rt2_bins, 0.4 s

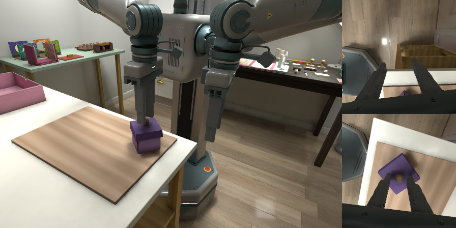R 508 261 112, 0 0 -100, 95 31 0, 38. L 447 453 126, 0 0 -100, 95 31 0, 60. Camera 861 654 404, -68 -57 -47, -66 75 4

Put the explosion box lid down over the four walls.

0 139 94 167 128 128 128 180 128 128 128 128 128 128 135
